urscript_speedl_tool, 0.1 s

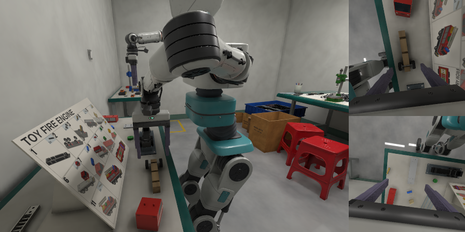R -256 107 1067, 0 100 0, 17 0 -98, 128. L -86 326 552, 0 100 0, -98 0 -18, 96. Base. Camera 395, 0 30 95, 100 1 0

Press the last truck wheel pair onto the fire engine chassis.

speedl(in_tool([0.000, 0.000, 0.000, 0.00, 0.00, 0.00]), a=5) # right
rq_move(0) # right
speedl(in_tool([-0.001, 0.000, 0.076, 0.00, 0.00, 0.00]), a=5) # left
rq_move(64) # left
set_base([0.000, 0.000, 0.00])
